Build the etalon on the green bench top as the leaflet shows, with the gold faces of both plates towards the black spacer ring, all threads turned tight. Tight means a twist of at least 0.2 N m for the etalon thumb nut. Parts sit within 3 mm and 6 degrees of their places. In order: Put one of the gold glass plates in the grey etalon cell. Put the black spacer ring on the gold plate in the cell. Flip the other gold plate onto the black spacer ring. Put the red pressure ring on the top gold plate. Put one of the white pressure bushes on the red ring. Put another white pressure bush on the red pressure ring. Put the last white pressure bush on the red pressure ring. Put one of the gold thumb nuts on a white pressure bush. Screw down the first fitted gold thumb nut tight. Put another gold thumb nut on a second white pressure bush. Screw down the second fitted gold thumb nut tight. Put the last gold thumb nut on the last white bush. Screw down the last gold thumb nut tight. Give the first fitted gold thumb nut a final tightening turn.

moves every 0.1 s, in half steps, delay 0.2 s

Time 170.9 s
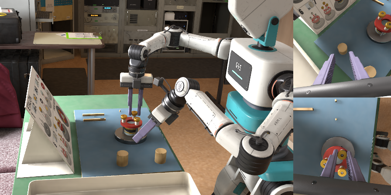C522 R499663602500600500599500490026e537593667 L505653534448582526545500589041e579618456

R500500500500502500500
R500500500500492500500
R500500500500454500500
R500502500500414500500
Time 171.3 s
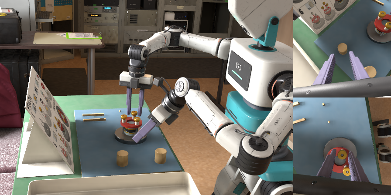C522 R499663602500600500598500481036e537593667 L504653534448582526545500589041e579618456

R500502500500396500500
R500500500500394500500e500498500
R500498500500394500500
R500498500500394500500
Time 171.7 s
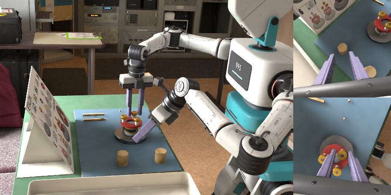C522 R499663602500600500590500544036e537594667 L504653534448582526545500589041e579618456

R500500500500392500500
R500500500500392502500
R500502500500394502500
R500502500500394500500
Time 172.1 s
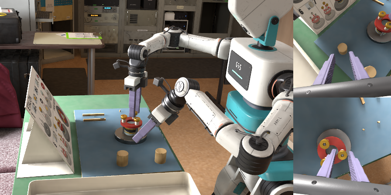C522 R499663602500600500518500598036e537594667 L504653534448582526545500589041e579618456

R500500500500394500500
R500500500500394500500e500498500
R500500500500392500500
R500498500500392500500
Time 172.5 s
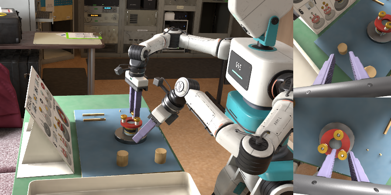C522 R499663602500600500441500581036e537595667 L504653534448582526545500589041e579618456

R500500500500394500500
R500500500500394500500
R500500500500394500500
R500500500500394498500
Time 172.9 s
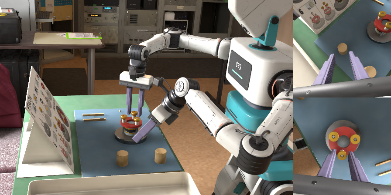C522 R499663602500600500401500511036e537595667 L504653534448582526545500589041e579618456

R500500500500392498500e502496502
R500500500500392500500
R500500500500394500500
R500500500500394500500
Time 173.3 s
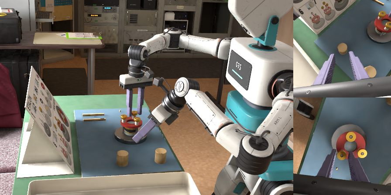C522 R499663602500600500425500434036e537595667 L504653534448582526545500589041e579618456

R500500500500394500500
R500500500500394500500
R500500500500392500500
R500500500500400500500
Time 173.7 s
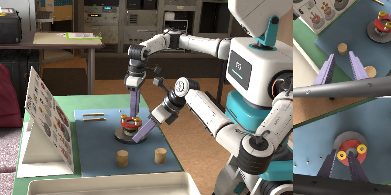C522 R499663602500600500496500400036e537596667 L504653534448582526545500589041e579618456

R500500500500440500500
R500500500500480500500
hold
R500500500500500500478
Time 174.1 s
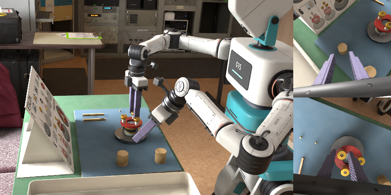C522 R499663602500600500543500410036e537596667 L504653534448582526545500589041e579618456

hold
hold
hold
hold
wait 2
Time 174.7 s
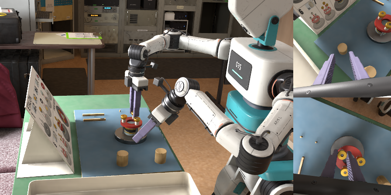C522 R499663602500600500543500410026e537596667 L504653534448582526545500589041e579618456

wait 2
R500500498500546500500e500492500 Le500500498
R500500498500592500500
R500500498500606500500
R500500498500606500500
R500500498500606500500
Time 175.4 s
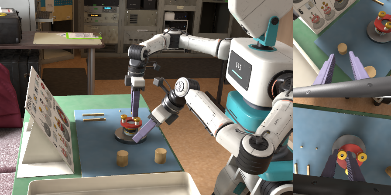C522 R499663602500600500500500400026e537595667 L505653534449582526545500589041e579618456

R500500498500608500500
R500500498500608500500
R500500498500606500500e500496500
R500500498500606500500
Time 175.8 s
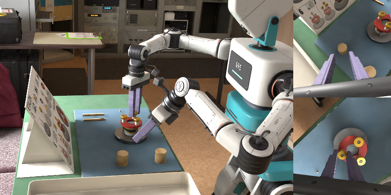C522 R499663602500600500426500432026e537596667 L504653534448582526545500589041e579618456

R500500498500608500500
R500500498500608500500
R498500498500606500500e499494496
R498500498500606500500
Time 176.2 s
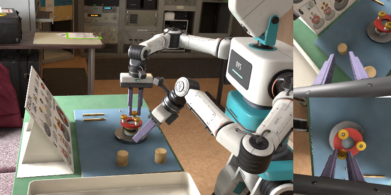C522 R499663602500600500400500498026e537595667 L504653534448582526545500589041e579617456

R498500498500608500500
R498500498500608500500
R498500498500606502500
R498500498500606502500
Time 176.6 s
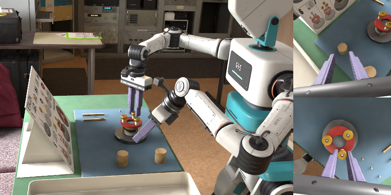C522 R499663602501600500430500572025e537594667 L505653534448582526545500590041e579618456

R498500498500608500500e502492502
R498500498500608500500
R498500498500606500500
R498500498500606500500
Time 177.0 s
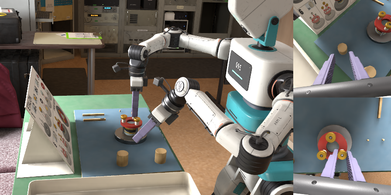C522 R499663602501600500516500599025e537594667 L504653534448582526545500589041e579618456

R498500500500608500500
R498500500500608500500
R498500500500606500500
R498500500500606500500e499492496
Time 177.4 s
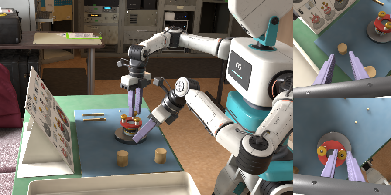C522 R499663602500600500583500556025e537594667 L505653534448582526545500589041e579618456

R498500500500600500510
R500500500500562500500
hold
hold
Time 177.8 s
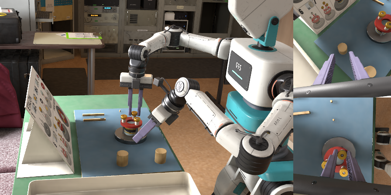C522 R499664602500600499599500484025e537592667 L505653534448582526545500590041e579618456

R500500500500500500500
hold
R500502500500492500500
R500500500500454500500
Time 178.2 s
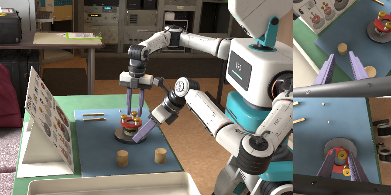C522 R499663602500600499598500481035e537592667 L504653534448582526545500589041e579618456

R500500500500414500500
R500500500500398500500
R500500500500394500500
R500500500500392500500
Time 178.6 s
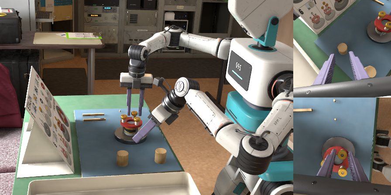C522 R499664602500600499597500525035e537593667 L504653534448582526545500589041e579618456

R500500500500392500500
R500500500500394502500e500496500
R500500500500394502500
R500500500500394500500 L500500500
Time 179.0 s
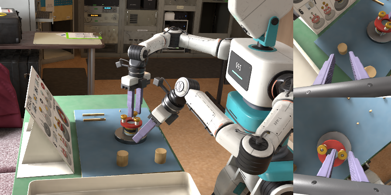C522 R499664602501600500547500588035e537594667 L504653534448582526545500589041e579618456

R500500500500394500500
R500500500500392500500
R500500500500392500500
R500500500500394500500
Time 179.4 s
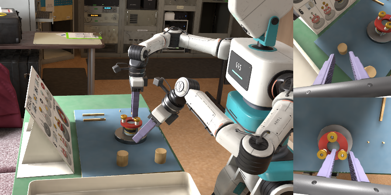C522 R499663602500600500468500595035e537595667 L504653534448582526545500589041e579618456

R500500500500394500500
R500500500500394500500e500498500
R500500500500394500500
R500500500498392500500
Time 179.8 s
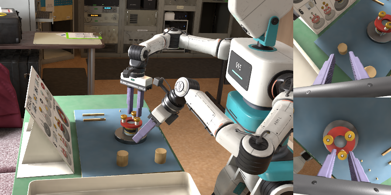C522 R499664602500600500409500541035e537595667 L504653534448582526545500589041e579618456

R500502500498392500500
R500500500500394500500
R500500500500394500500
R500500500500394500500e499496496
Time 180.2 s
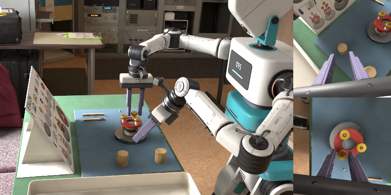C522 R499664602500600499408500461035e537596667 L504653534448582526545500589041e579617456

R500500500500394500500
R500498500500392500500
R500498500500392500500
R500502502500394500500
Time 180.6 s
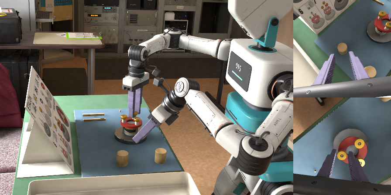C522 R499664602500600499466500406035e537596667 L504653534448582526545500590041e579618456

R500500500500402500500
R500500500500440500500
R500500500500480502500
hold
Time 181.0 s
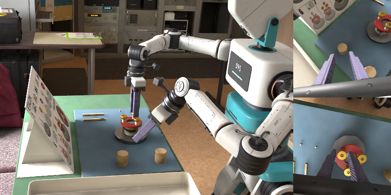C522 R499663602501600500539499408035e537597667 L504653534448582526545500589041e579618456

R500500500500500500478
hold
hold
hold
